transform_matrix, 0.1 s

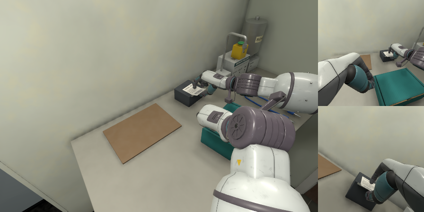R 1083 -57 942, 55 9 -83, 82 13 56, 14, tips 21 34 154, 23 83 155, 9 54 93. L 805 119 1029, 12 -46 -88, -97 -25 0, 0, tips 21 -47 154, 25 -63 155, 9 -54 91. Base. Camera 581 455 1471, 66 -35 -67, -54 -84 -8
right matrix: -0.155 0.821 0.549 1.083 0.988 0.129 0.087 -0.057 0.001 0.556 -0.831 0.942; gripper: 0.014; thumb: 0.021 0.034 0.154; index: 0.023 0.083 0.155; middle: 0.009 0.054 0.093
left matrix: 0.220 -0.968 0.118 0.805 -0.855 -0.249 -0.455 0.119 0.470 -0.001 -0.882 1.029; gripper: 0.000; thumb: 0.021 -0.047 0.154; index: 0.025 -0.063 0.155; middle: 0.009 -0.054 0.091
base: 0.000 0.000 0.000

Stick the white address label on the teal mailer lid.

right matrix: -0.155 0.821 0.550 1.080 0.988 0.128 0.087 -0.057 0.001 0.557 -0.831 0.943; gripper: 0.007; thumb: 0.021 0.039 0.154; index: 0.024 0.077 0.155; middle: 0.009 0.054 0.094
left matrix: 0.219 -0.968 0.118 0.805 -0.855 -0.249 -0.455 0.119 0.470 -0.001 -0.882 1.029; thumb: 0.021 -0.051 0.153; index: 0.025 -0.065 0.155; middle: 0.008 -0.054 0.091
